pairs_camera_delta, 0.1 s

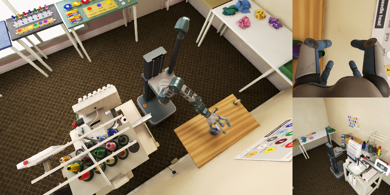R 630 255 1160, 74 68 -1, -32 34 -88, 82, tips 0 -51 158, 51 0 158, 0 51 157, -51 0 157. Base. Camera 1338, 1 -38 -93

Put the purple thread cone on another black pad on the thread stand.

position x=-1 y=+2 z=+3 grip=+1 thumb thumb_x=+0 thumb_y=+0 thumb_z=+0 index index_x=+0 index_y=+0 index_z=+0 middle middle_x=+0 middle_y=+0 middle_z=+0 ring ring_x=+0 ring_y=+0 ring_z=+0 | base forward=+0 left=+0 turn_left=+0.0
